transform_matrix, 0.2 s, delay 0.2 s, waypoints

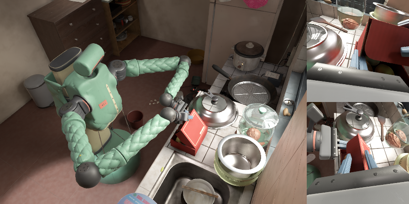R 734 82 412, 26 69 -67, 93 1 37, 41. L 737 153 332, 93 0 -38, 0 -100 0, 1. Base. Camera 1100 -790 1537, -40 57 -72, 86 51 -7
right matrix: -0.263 0.930 0.258 0.734 0.720 0.011 0.694 0.082 0.642 0.368 -0.672 0.412; gripper: 0.041
left matrix: 0.377 0.002 0.926 0.737 -0.001 -1.000 0.003 0.153 0.926 -0.002 -0.377 0.332; gripper: 0.001
base: 0.000 0.000 0.000

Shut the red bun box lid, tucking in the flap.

right matrix: -0.262 0.928 0.264 0.741 0.720 0.005 0.694 0.081 0.643 0.372 -0.669 0.407; gripper: 0.040
left matrix: 0.373 0.001 0.928 0.737 -0.005 -1.000 0.004 0.153 0.928 -0.006 -0.373 0.333; gripper: 0.003
base: 0.000 0.000 -0.001
